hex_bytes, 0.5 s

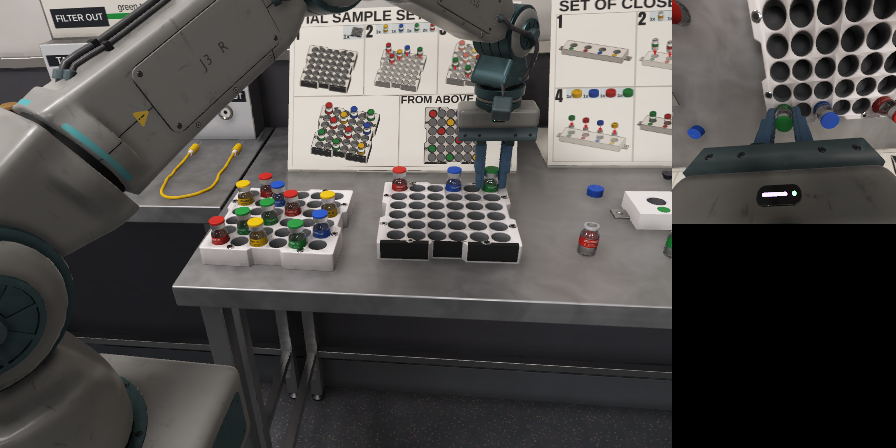R 220 380 742, 0 100 -1, -99 0 14, 22. Base. Camera 426, -3 51 86, 100 6 0

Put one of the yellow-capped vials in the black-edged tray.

7FE7FC7AF800800800A1E800800800
